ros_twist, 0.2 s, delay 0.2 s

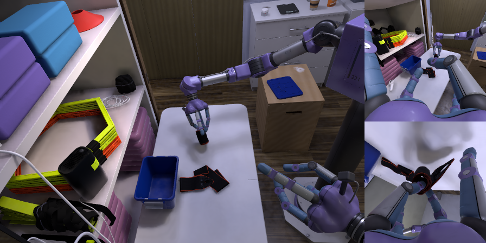R 581 -526 122, 16 63 -76, -88 44 17, 4, tips 0 -12 181, 123 0 175, -1 12 181, -116 0 177. L 717 98 535, 0 -98 -19, -79 -12 60, 24, tips 0 22 179, 146 0 157, 0 -22 179, -146 0 157. Camera 1078 303 1140, -30 -66 -69, -83 54 -15

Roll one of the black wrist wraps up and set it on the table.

right_twist: {linear: {x: 0.002, y: 0.000, z: -0.003}, angular: {x: -0.01, y: 0.00, z: 0.02}}
right_gripper: {position: 0.000}
right_thumb: {thumb_x: 0.000, thumb_y: 0.000, thumb_z: 0.000}
right_index: {index_x: 0.000, index_y: 0.000, index_z: 0.000}
right_middle: {middle_x: 0.000, middle_y: 0.000, middle_z: 0.000}
right_ring: {ring_x: 0.000, ring_y: 0.000, ring_z: 0.000}
left_twist: {linear: {x: 0.000, y: 0.000, z: 0.000}, angular: {x: 0.00, y: 0.00, z: 0.00}}
left_gripper: {position: 0.024}
left_thumb: {thumb_x: 0.000, thumb_y: 0.000, thumb_z: 0.000}
left_index: {index_x: 0.000, index_y: 0.000, index_z: 0.000}
left_middle: {middle_x: 0.000, middle_y: 0.000, middle_z: 0.000}
left_ring: {ring_x: 0.000, ring_y: 0.000, ring_z: 0.000}
